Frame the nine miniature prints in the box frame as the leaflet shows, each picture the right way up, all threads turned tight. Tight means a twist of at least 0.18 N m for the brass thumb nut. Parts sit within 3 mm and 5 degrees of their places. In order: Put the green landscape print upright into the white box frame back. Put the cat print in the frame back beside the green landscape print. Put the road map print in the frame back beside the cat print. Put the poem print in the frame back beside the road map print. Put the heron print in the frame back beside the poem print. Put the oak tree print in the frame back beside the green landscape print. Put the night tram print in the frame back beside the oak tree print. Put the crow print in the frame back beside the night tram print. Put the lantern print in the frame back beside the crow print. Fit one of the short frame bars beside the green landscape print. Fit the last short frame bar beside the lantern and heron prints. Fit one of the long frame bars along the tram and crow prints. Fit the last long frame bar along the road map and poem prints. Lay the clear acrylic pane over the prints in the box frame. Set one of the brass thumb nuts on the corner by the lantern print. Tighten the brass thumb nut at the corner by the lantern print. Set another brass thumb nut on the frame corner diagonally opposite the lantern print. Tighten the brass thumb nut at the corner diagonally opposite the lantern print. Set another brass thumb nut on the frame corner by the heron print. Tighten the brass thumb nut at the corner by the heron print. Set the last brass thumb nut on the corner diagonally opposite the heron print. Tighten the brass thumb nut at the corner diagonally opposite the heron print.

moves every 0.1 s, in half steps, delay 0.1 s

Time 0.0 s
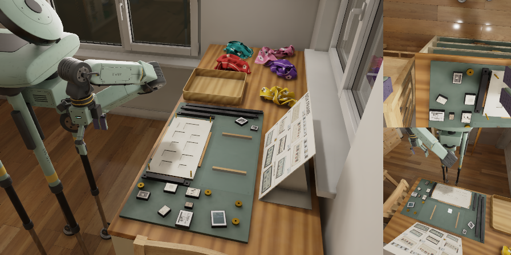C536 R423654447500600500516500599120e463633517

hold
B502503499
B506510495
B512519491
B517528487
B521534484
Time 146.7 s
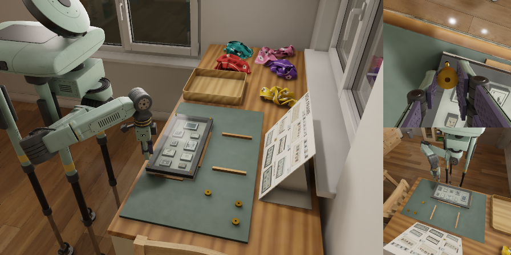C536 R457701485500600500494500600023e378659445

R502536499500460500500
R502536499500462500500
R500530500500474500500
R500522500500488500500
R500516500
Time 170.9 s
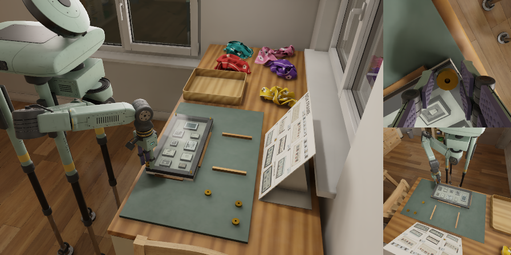C536 R457712485500600500429500570032e374641453

R500500500500452500500e502530488
R500500500500408500500
R500500500500382500500
R500500500500378500500
R500500500500378500500
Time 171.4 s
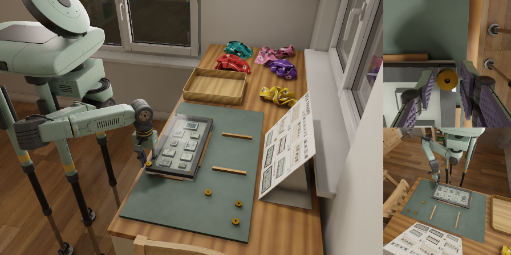C536 R457712485500600500401500513032e374649450

R500500500500380500500e513554484
R500500500498380501500
R500502500498378501500
R498502501500376500500
R500500500500380500500e501514497
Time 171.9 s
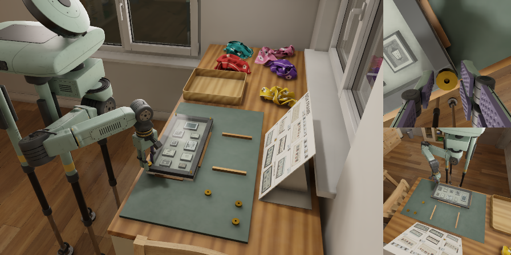C536 R457712485500600500442500419032e376662446

R500500500500378500500
R500500500498378501500e503490501
R500500500500378500500e500500500
R500500500500380500500e498494501
R500500500500380500500e500500500
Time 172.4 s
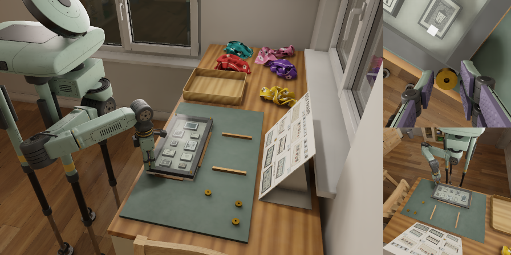C536 R457712485500600500544500410032e377664445

R500500500500378500500e504500500
R500500500500376500500e498494501
R500500500500378500500
R500500500500380500500e498492501
R500500500500378500500
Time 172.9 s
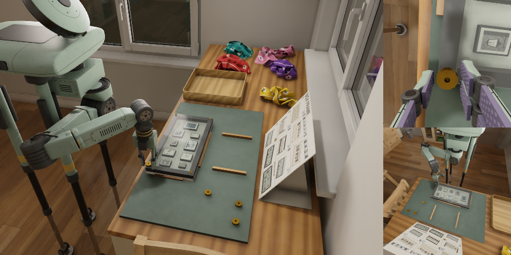C536 R457712485500600500600500498032e377664445

R499500498498380501500e498490501
R500500500500378500500e502504499
R500500500500380500500e498494501
R500500500500382500500e498496501
R500500500500398500500
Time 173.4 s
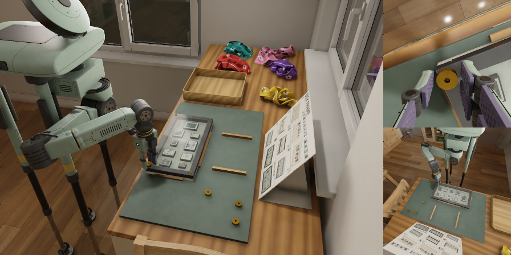C536 R457712485500600500550500587032e377664445

R500500500500420500485
R500500500500456500500
hold
hold
hold
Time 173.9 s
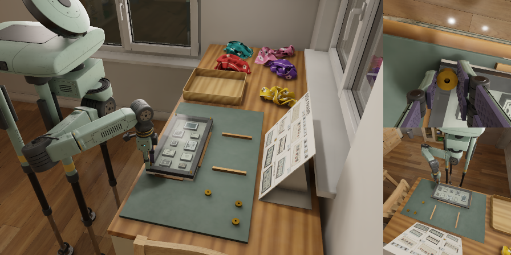C536 R457712485500600500504500600024e378667445

R500500500500500500500
hold
R500500500500500500490
hold
hold
hold
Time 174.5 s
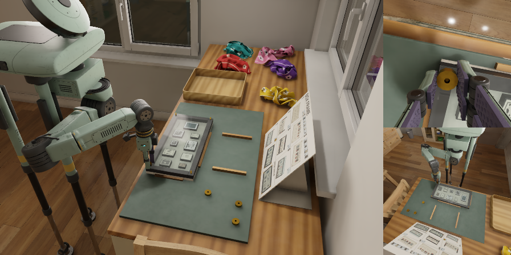C536 R457712485500600500504500600023e378667445

hold
R500500500500548500500
R500500500500598500500e489456509
R500500500500620500500
R500500500500624500500
R500500500500622500500
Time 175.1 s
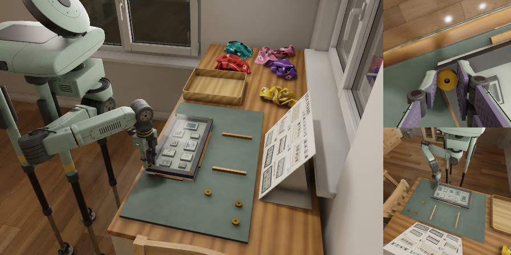C536 R457712485500600500564500577023e376660446

R500500500500622500500
R500500500500622500500e491444519
R500500500500624500500
R500500500500622500500e496470510
R500500500500620500500e498484505
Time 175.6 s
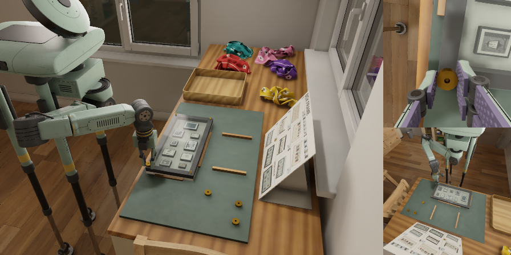C536 R457712485500600500598500478023e374647450

R500500500500620500500e500500500
R500500500500622500500e499496503
R500500500500624500500e501508497
R500500500500624500500e501494502
R500500500500620500500e499502498
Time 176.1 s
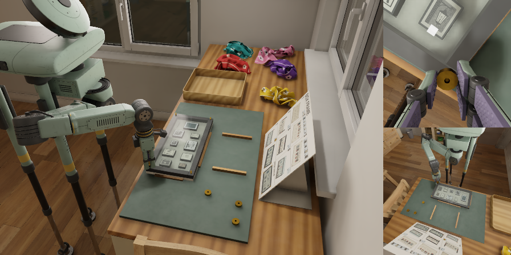C536 R457712485500600500526500404023e374645451

R500500500500624500500e497500499
R500500500500622500500e501506497
R500500500500622500500e499492503
R500500500500608500500e497504497
R500500500500590500500
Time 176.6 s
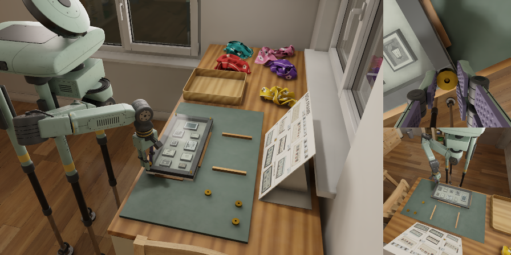C536 R457712485500600500428500430023e374645451

R500500500500556500500
hold
hold
hold
R500500500500536500500e499506498
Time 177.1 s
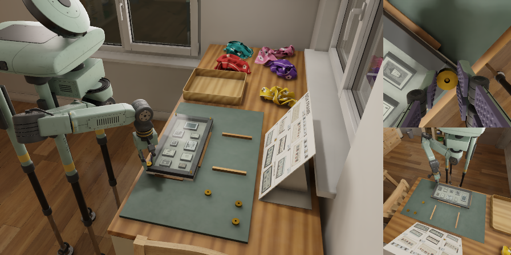C536 R457712485500600500410500456024e374644451

R500500500500570500500e498512494
R499500498500586500500e500500500
R499500498500588500500e500508496
R497500499500586500500e500502500
R498500501501586502500
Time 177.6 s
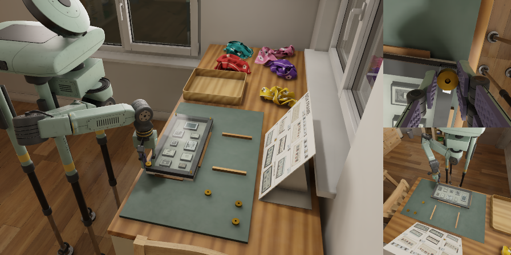C536 R457712485500600500401501517024e374645451

R500500500501586502500
R500500500500582500500e500478511
R497500499500552500500
hold
hold
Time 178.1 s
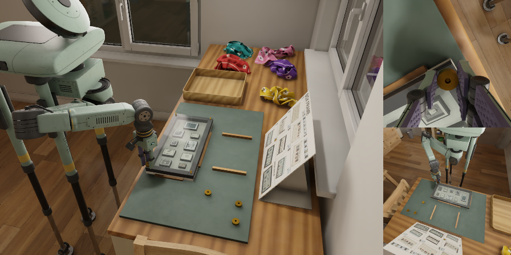C536 R457712485500600500429500570024e373641453

hold
R500500500500500500510
hold
hold
hold
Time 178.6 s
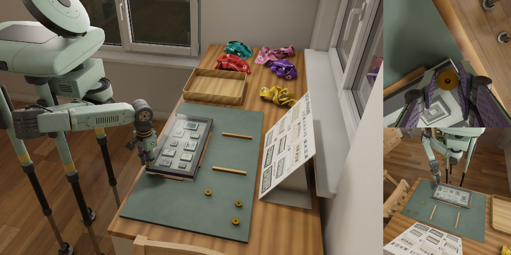C536 R457712485500600500429500570031e373641453

hold
hold
R500490500
R500474500e499496503
R515464494500484500500e511502495
R539464480500456500500e536512483
